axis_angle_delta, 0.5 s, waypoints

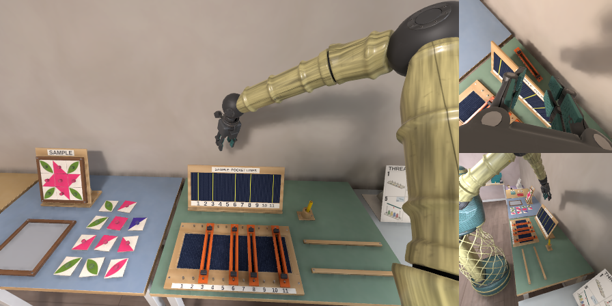R 866 -122 357, 39 9 -92, 30 -95 3, 46. Base. Camera 137 -16 833, 80 -14 -59, -17 -99 0

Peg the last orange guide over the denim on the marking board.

position: 6.7 1.7 -2.4; rotation: -0.14 0.19 0.97 34.1
base: 0.0 0.0 0.0
